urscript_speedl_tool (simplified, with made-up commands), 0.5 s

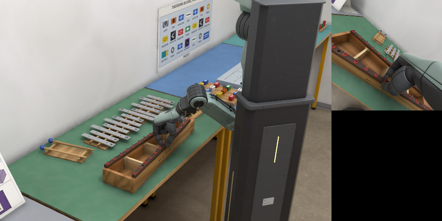R 18 904 1545, 1 100 3, -87 -1 49, 2, tips 20 42 148, 22 71 150, 8 54 76, -14 52 67. Base. Camera 994, 1 44 90, 100 -3 0

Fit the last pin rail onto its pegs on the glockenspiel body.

speedl(in_tool([-0.001, 0.001, 0.014, -0.01, 0.03, 0.00]), a=5)
rq_move(254)
set_thumb([0.000, 0.000, 0.000])
set_index([0.000, 0.000, 0.000])
set_middle([0.000, 0.000, 0.000])
set_ring([0.000, 0.000, 0.000])
set_base([0.000, 0.000, 0.000])
